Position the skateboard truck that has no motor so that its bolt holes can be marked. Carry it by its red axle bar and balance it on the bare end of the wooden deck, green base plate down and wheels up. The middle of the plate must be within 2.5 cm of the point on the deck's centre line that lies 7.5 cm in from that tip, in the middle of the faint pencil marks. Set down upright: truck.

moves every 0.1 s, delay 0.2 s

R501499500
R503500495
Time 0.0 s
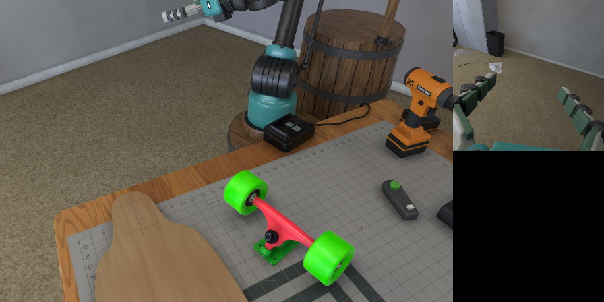C540 R467578489421535551554501584116

R508501488
R513503479498500500500
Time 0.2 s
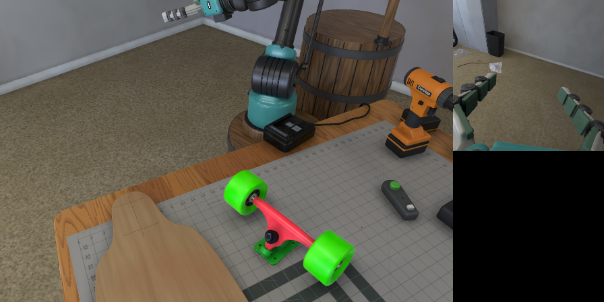C540 R467578489421535551554501584116

R517506472496500499500
R520507465493499498500
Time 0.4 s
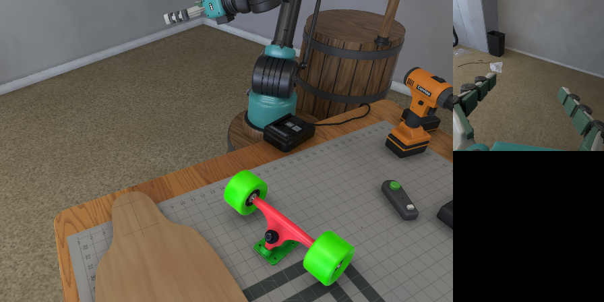C540 R470579484421535550554502584116

R524509459490499498500
R526510456488499497500
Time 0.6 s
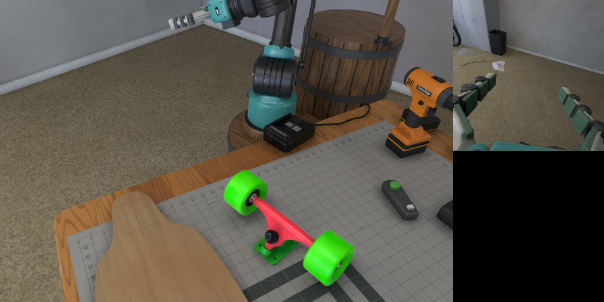C540 R475580477421539548553505584116

R526511455487498496500
R526511455487498496500
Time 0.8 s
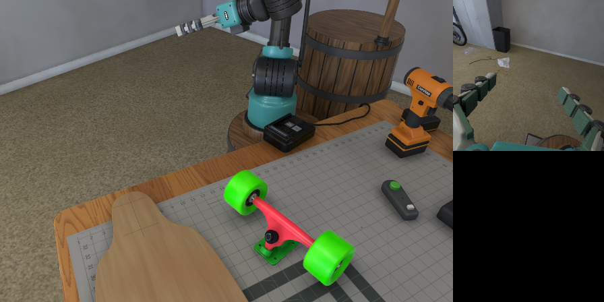C540 R481583467421544543553512584116

R526511455487499497500
R526512455486499497500
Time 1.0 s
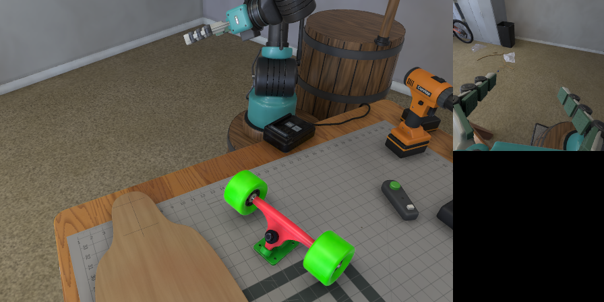C540 R486585458422549538552518584116

R526512455486498496500
R526512455487498496500
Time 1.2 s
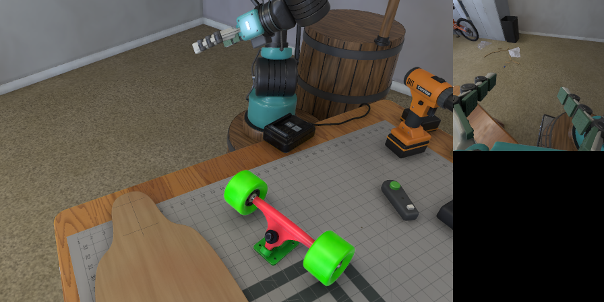C540 R492588448422554532552526582116

R526513455487498496500
R526514455486498496500
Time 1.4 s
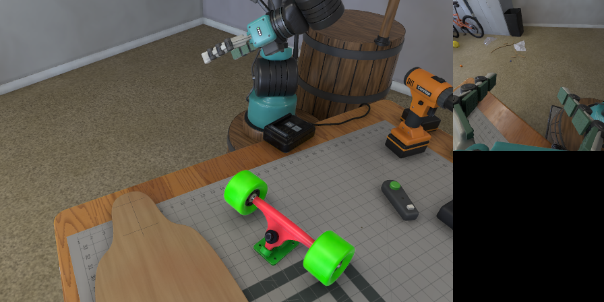C540 R498591438423559526551532580116

R526514455486498497460
R526514455487498497460
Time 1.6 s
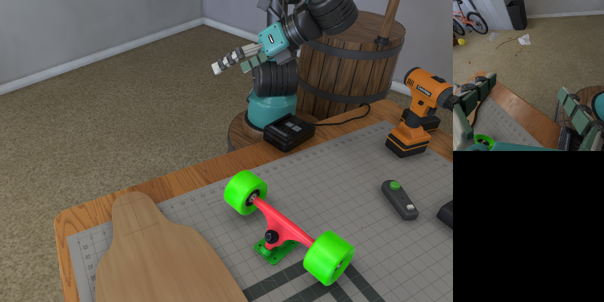C540 R504594428424563519551539577116

R526514456487498496460
R526514456486498496500
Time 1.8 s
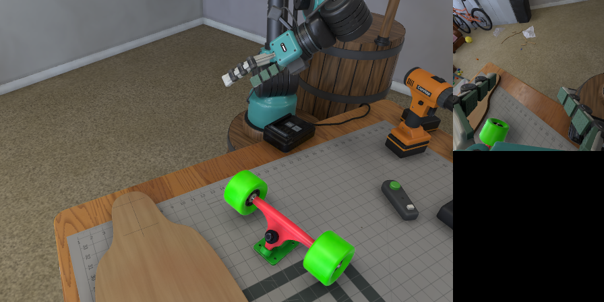C540 R510597418425565512551545574116

R525514456486498496500
R525515456486498497460
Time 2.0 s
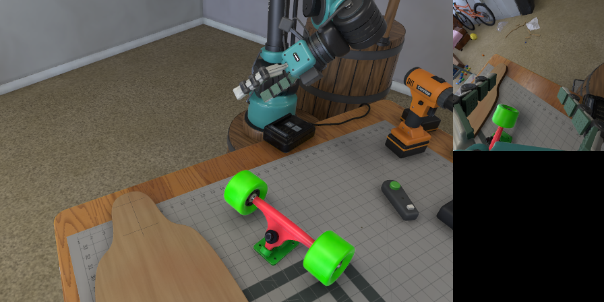C540 R514600411426567506551549571113

R526516456486498497463
R526516456487497496500
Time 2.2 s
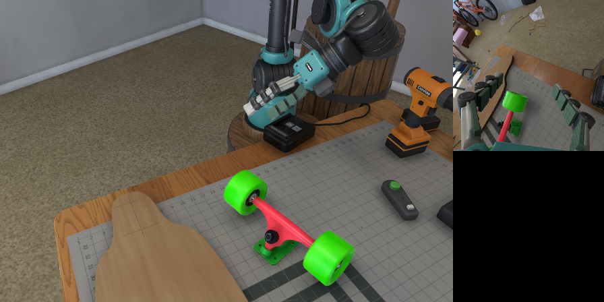C540 R521604399428569497551556565083

R525515456487497496500
R525516457487498497500
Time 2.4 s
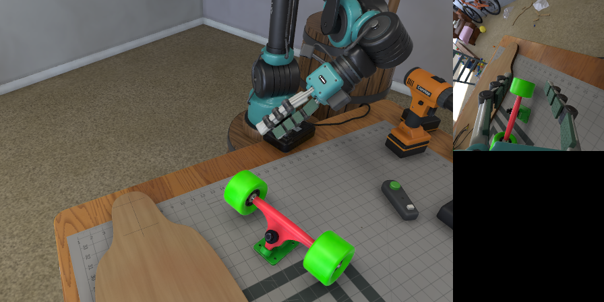C540 R527608390430570489552561560060

R524516458488498497500
R522514463490498497500
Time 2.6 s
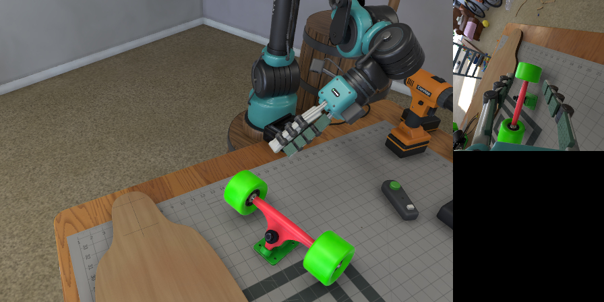C540 R533611380431570481552566555060

R518512469494499498500
R514509476497499499500
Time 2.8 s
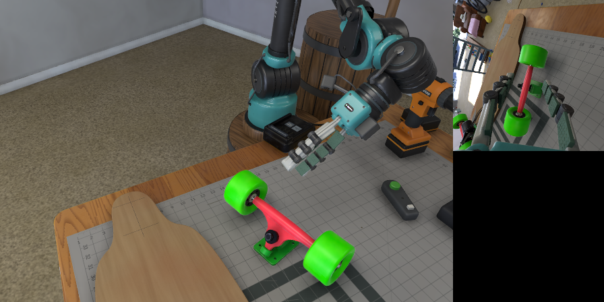C540 R538615372433570475553568550060

R510506483
R505502491
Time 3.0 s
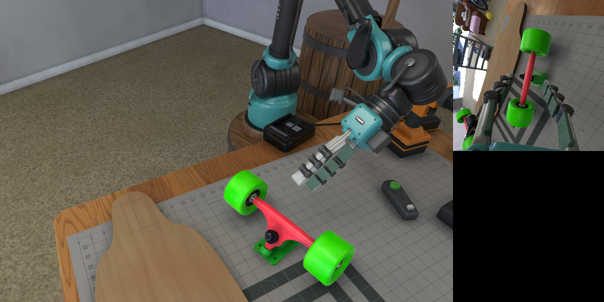C540 R541617366433570474553569549060

R501500497499500500500
hold
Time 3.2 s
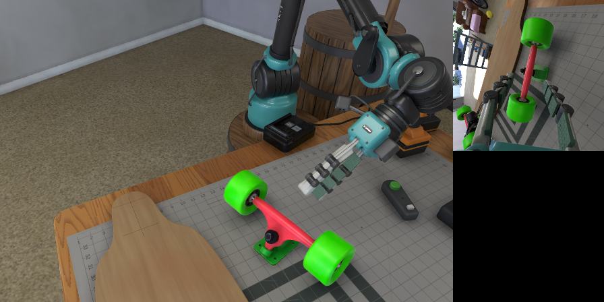C540 R542618364434570473553569549060

hold
hold
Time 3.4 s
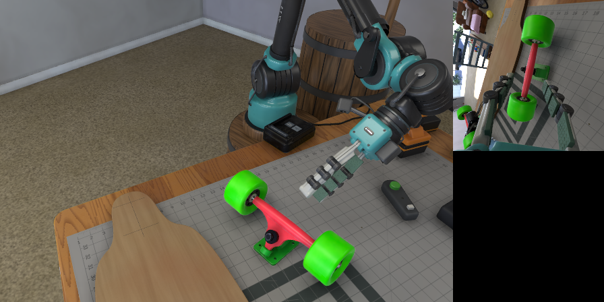C540 R543618363433569473553570548060

hold
R500498502
R500497502
R499497502
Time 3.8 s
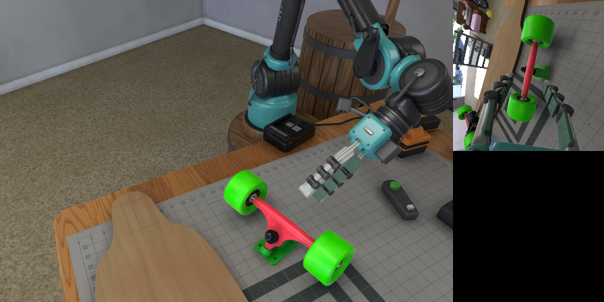C540 R542618363433570473553570548060

hold
hold
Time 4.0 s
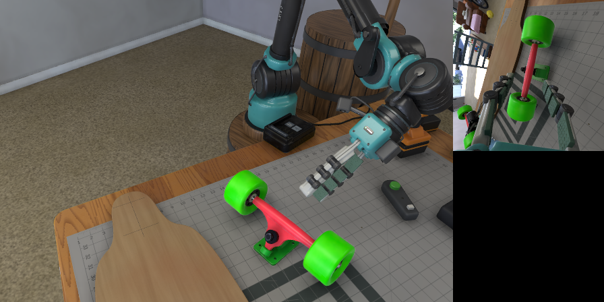C540 R543618363433570473553570548060

hold
R495506499
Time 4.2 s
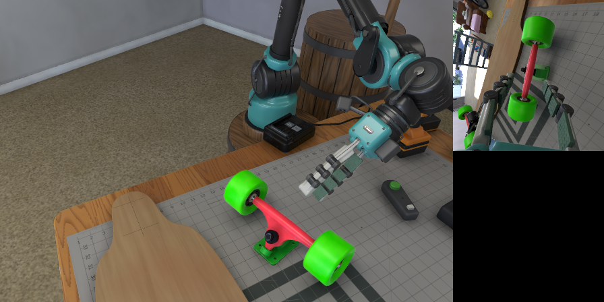C540 R542618364434570473553570548060

R489514496
R483520493
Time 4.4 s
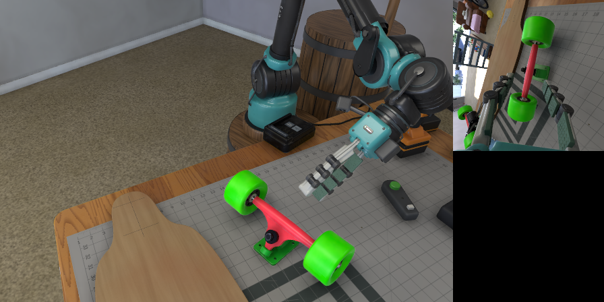C540 R541619363433570473553570548060

R480524492
R481521493
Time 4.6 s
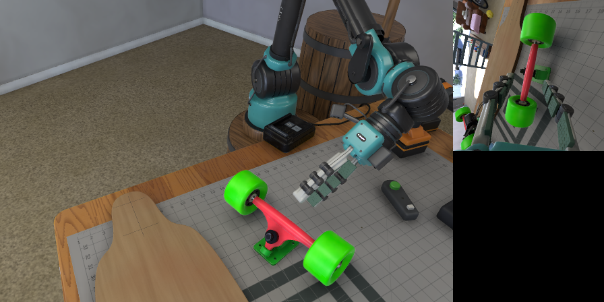C540 R538624362433569473553570548060

R484516495500500499460
R489510497500500499460
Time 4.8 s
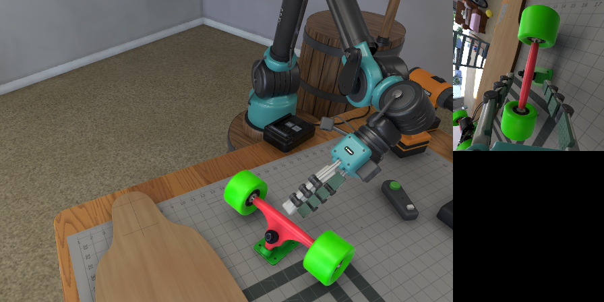C540 R534629360433569473553570548060

R494505499500500500460
R498501500
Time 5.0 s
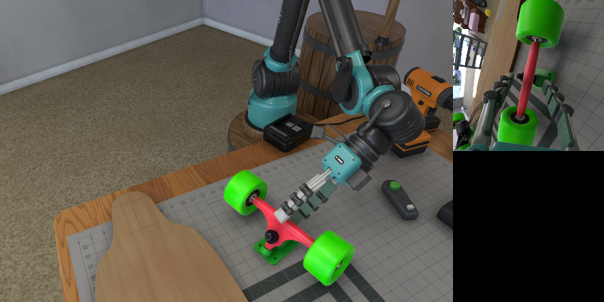C540 R531632359434570473553569548060

R499499500500500500460
R500498501500500500460
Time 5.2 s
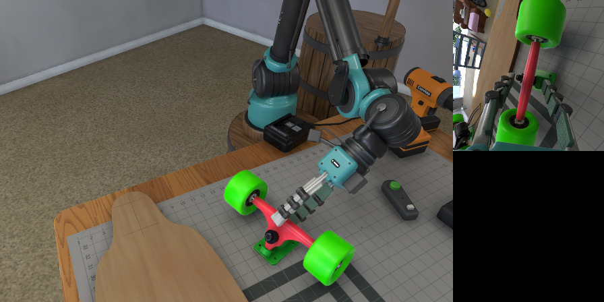C540 R530633358434570473553569548047

R500498501500500500466
hold
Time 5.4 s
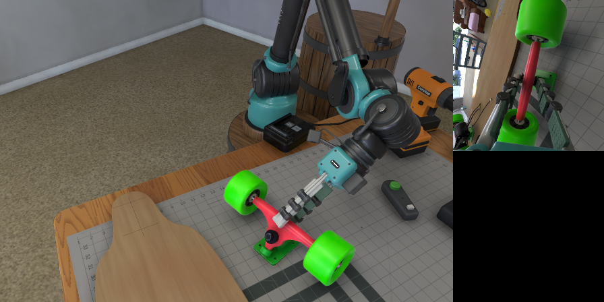C540 R530632358434570473553569549021

hold
R500492501
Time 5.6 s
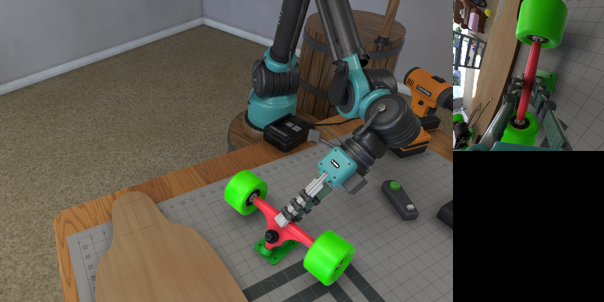C540 R530632358434570473553569549019

R499483501
R494473503500499500500
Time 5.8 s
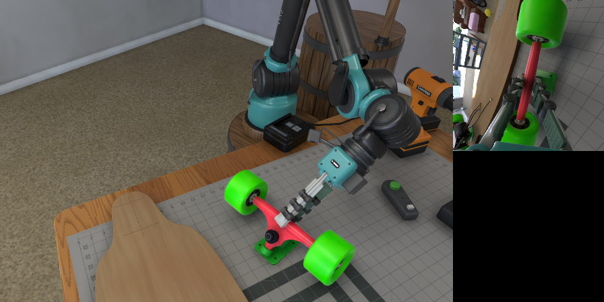C540 R530632358434570473553569549019

R487466505499496500500
R475469508499491501500
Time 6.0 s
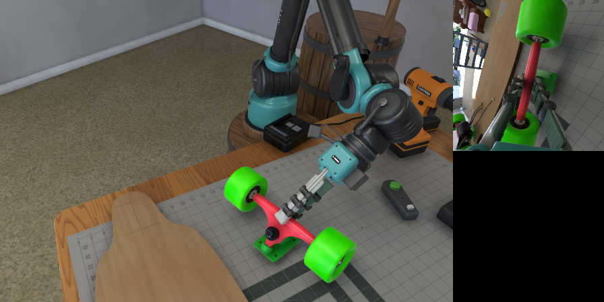C540 R529627358434571473554569549019

R465476510499486501500
R464485509499483501500
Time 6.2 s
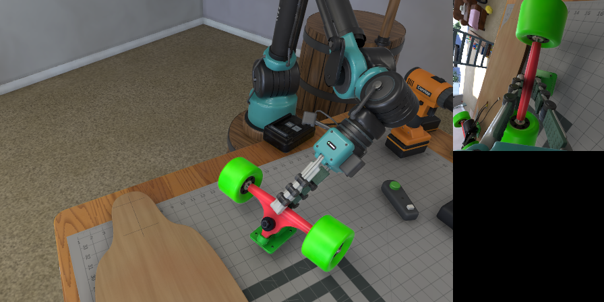C540 R524620359437571469550569552019

R466490509499482501500
R467494509499482502500
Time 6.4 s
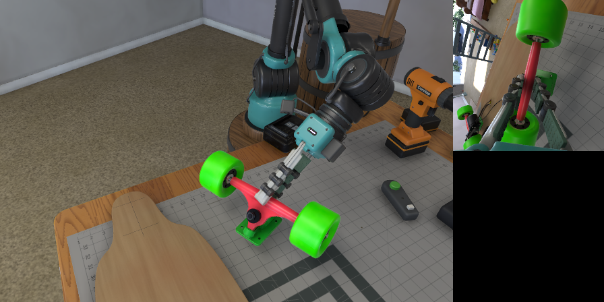C540 R516617361442571460543569558019

R467496509500482501500
R468497509500482501500
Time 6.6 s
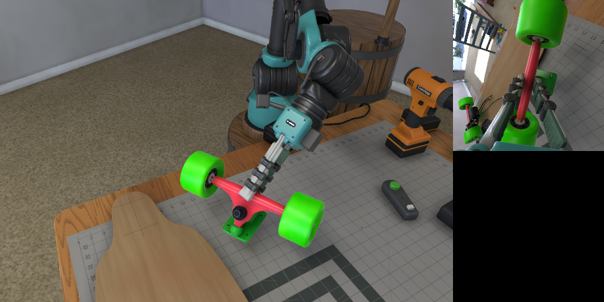C540 R509617362448570452534569564019

R468497509500483501500
R468497509499483501500
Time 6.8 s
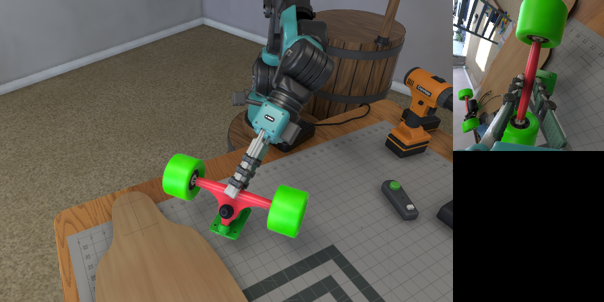C540 R503617363454571447527569568019

R467497509499482501500
R467496509500483501500
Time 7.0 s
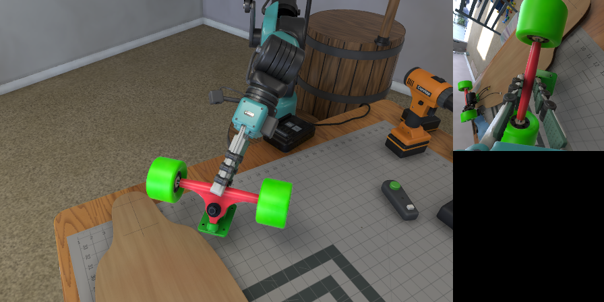C540 R494617365464571439515569571019

R467496509500483501500
R468497509499483501500
